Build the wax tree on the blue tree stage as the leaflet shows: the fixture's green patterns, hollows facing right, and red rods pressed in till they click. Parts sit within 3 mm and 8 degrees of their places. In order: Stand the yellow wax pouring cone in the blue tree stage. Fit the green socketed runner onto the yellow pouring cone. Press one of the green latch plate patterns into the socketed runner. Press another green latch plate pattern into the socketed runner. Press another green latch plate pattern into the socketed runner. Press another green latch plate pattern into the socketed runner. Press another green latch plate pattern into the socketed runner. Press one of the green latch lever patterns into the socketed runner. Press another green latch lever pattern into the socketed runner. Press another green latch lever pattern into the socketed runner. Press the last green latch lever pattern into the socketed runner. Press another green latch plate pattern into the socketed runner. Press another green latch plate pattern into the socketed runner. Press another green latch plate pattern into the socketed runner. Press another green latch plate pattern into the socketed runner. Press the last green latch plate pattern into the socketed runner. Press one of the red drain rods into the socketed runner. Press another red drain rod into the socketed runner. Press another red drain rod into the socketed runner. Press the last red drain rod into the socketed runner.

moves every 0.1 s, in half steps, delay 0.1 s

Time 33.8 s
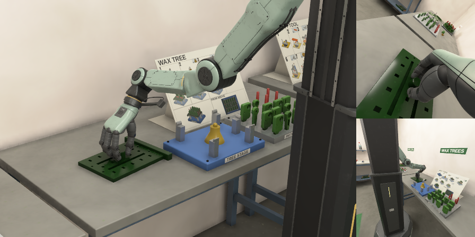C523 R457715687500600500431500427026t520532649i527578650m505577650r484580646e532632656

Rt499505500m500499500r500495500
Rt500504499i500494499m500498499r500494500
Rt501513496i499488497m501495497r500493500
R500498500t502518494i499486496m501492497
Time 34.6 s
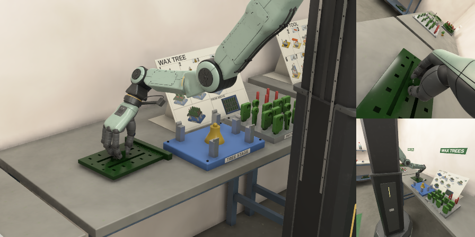C523 R457713687500600500431500427019t520536649i527574650m505574650r484568646e533633655

R500432500t502527491i499484495
R500436500
R500444500
R500454500
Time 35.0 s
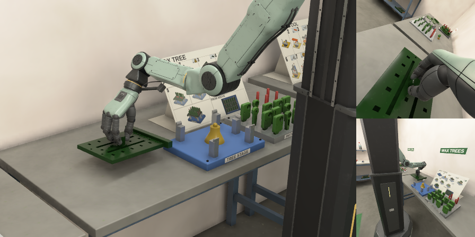C523 R457700688500600500431500427018t520536649i528573650m504573650r484567646e535634653

R502472499
hold
hold
hold
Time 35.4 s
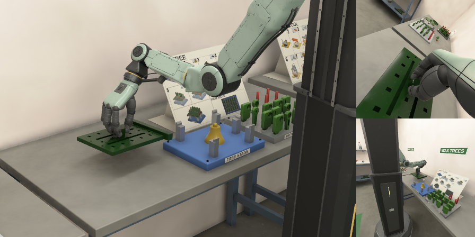C523 R457694687500600500431500427018t520536649i528573650m504573650r484567646e535635653

R503480501500502500500
R508466503502506499500
R519462507502518499500
R528464509502528499500
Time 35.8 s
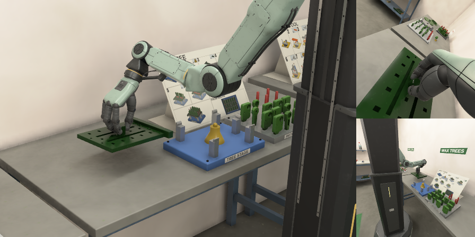C523 R457691688500600500430500429018t520536649i528573650m504573650r484567646e536635652

R531472510502534499500
R529480511500536500500
R529486511500536500500
R529488511501536497500
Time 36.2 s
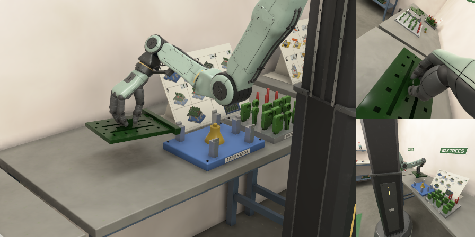C523 R465685691500600500413500452018t520536649i528573650m504573650r484567646e546642646

R529490511501536497500
R529490511502536499500
R529490511502536499500
R529492511501538497500
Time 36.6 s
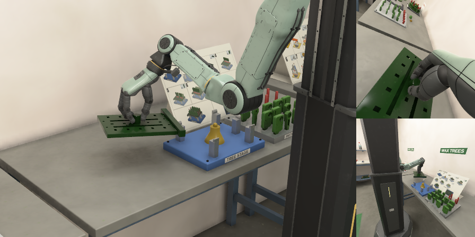C523 R470683693501600500403501475018t520536649i528573650m504573650r484567646e551645641

R529494511501536497500
R529494511502536499500
R529494511502536499500
R531494510501536497500
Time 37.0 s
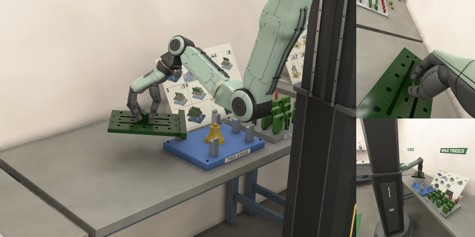C523 R477683696501600500400501503018t520536649i528573650m504573650r484567646e558648635

R531496510501536497500
R529496511501536497500
R529496511501536497500
R529496511499536498500
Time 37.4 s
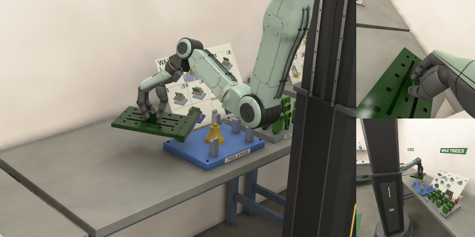C523 R483682698502600500405502531018t520536649i528573650m504573650r484567646e563650629

R529496511499536498500
R530496513501536497500
R530496513501536497500
R529496511501536497500
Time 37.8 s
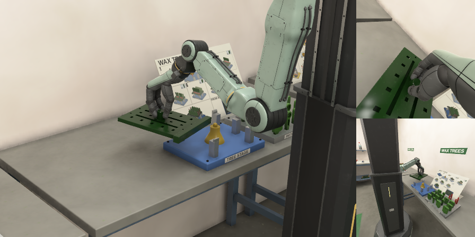C523 R490683701502600499418503557018t520536649i528573650m504573650r484567646e566651624

R529496511501536497500
R529496511499536498500
R529494511499536498500
R529496511499536498500
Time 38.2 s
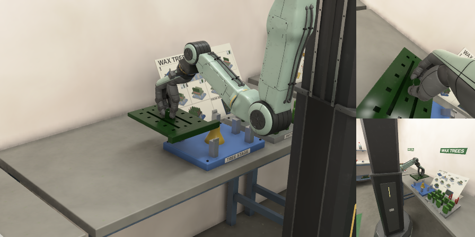C523 R497682704502600498437503578018t520536649i528573650m504573650r484567646e569652620

R529496511499536498500
R529496511499536498500
R529496511499536498500
R529496511499536498500
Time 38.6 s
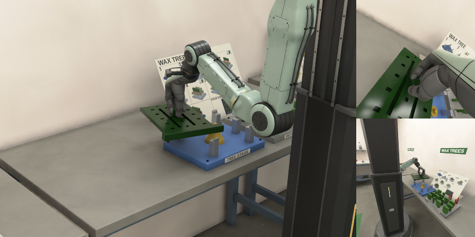C523 R504682707501600497465504594018t520536649i528573650m504573650r484567646e570652619

R529496511499536498500
R530494513499536498500
R530496513499536498500
R529496511499536498500
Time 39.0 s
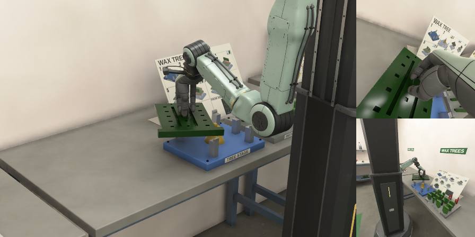C523 R510682709501600496489504599018t520536649i528573650m504573650r484567646e569652619

R531496510499536498500
R529496511497536499500
R529496511497536499500
R529496511499536498500
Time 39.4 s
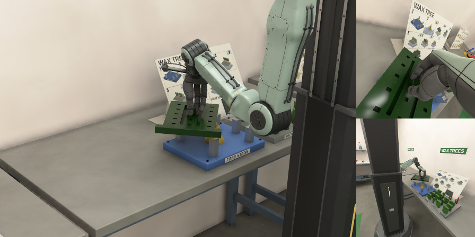C523 R516682711499600495518505598018t520536649i528573650m504573650r484567646e568652621

R530496513499536498500
R530496513497536499500
R531496510497536499500
R531496510498536501500
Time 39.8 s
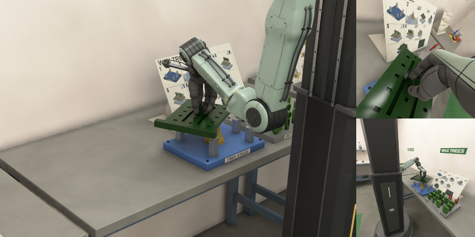C523 R524683714498600495548505588018t520536649i528573650m504573650r484567646e565651625

R532498512498536501500
R533500514497534499500
R546508519499530498500
R553516520500524500500
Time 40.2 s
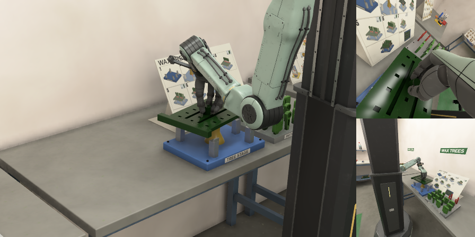C523 R530683717497600495567506574018t520536649i528573650m504573650r484567646e563650628

R536510512498514501500
R512500503
hold
hold
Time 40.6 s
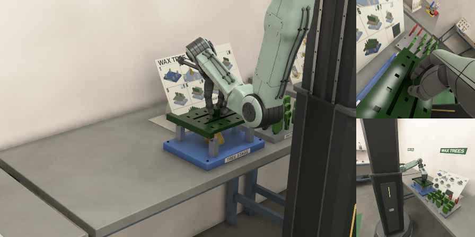C523 R538686720496600495576507565018t520536649i528573650m504573650r484567646e564650630

hold
R500506500
R499518498498500501500
R498522496
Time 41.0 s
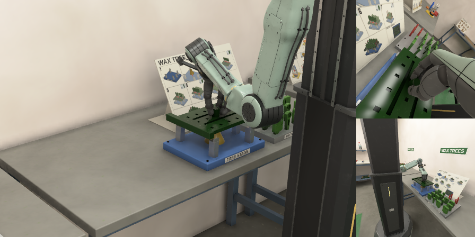C523 R537687720496600495575506565018t520536649i528573650m504573650r484567646e564650630

R499518498
R500516500
R502516499
hold
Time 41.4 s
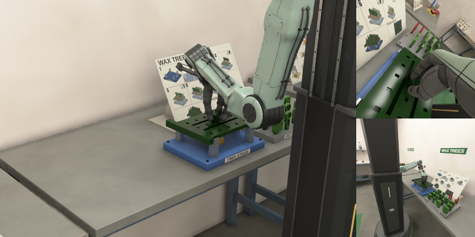C523 R537692719496600494576507565018t520536649i528573650m504573650r484567646e565650629

R499502498t503527490i499485495m501491496
hold
hold
R500496500
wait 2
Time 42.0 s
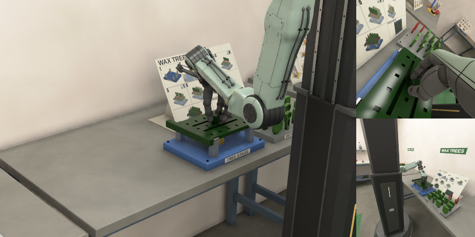C523 R537693719496600494575507565018t520537649i528573650m504573650r484567646e565650628

hold
R500496500
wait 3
R500500500500500500500t502519494i499489496m501493497
Rt500506499i500497499m500498499
Rt500499500i500501500m500501500
Rr500501500
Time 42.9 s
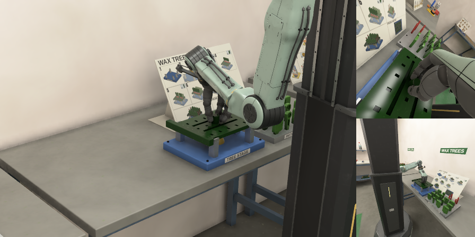C523 R537693719496600495575506565020t520535649i528574650m504574650r484567646e565650628

Ri500501500m500501500r500502500
Rt500500499i500501500m500501500r500502500
Rt500497500i500503500m500503500r500504500
Rt500494499i500508499m500508499r500509500
Rt500492500i500510499m501510499r500514500
Rt500491500i499510500m501510500
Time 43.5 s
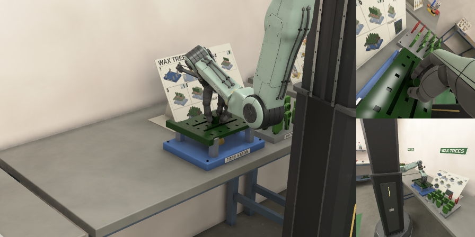C523 R537693719496600494575507565028t520531649i528579650m504579650r484573646e565650629

Ri499507500m501507500r500512500
Rm500504500r500508500
hold
Rr500502500
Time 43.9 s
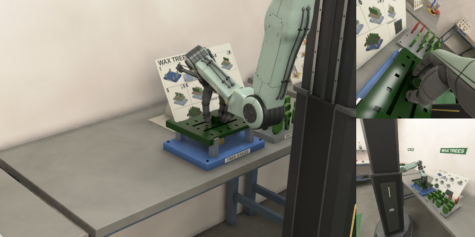C523 R537693719496600494575507565047t519523648i527589650m505589650r484588646e565650629

R500496500
R500482500
R500466500
R500454500
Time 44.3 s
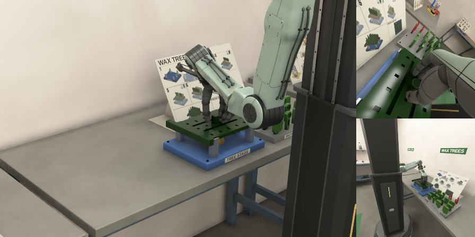C523 R537691719496600494575507565048t519522649i527590650m505590650r484590646e565650629

R500450500
R500458500
R500472500
R500486500
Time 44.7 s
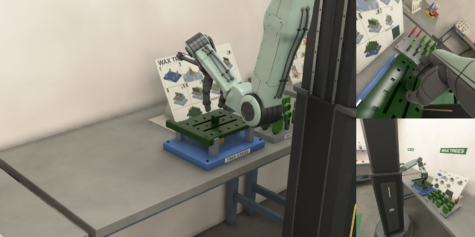C523 R537681719496600495575507565048t519522649i527590650m505590650r484590646e563650631

hold
hold
hold
R500494500
R500480500e500482500
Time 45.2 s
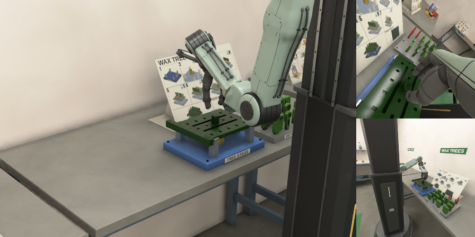C523 R537679719496600494575507565048t519522649i527590650m505590650r484590646e563650632

R500464500e500464500
R500458500e500458500
R502462499e500460500
R502470499e501466497
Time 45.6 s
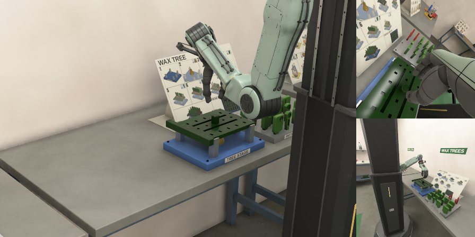C523 R537672719496600494575507565048t519522649i527590650m505590650r484590646e563643632

Re502482499
hold
hold
hold
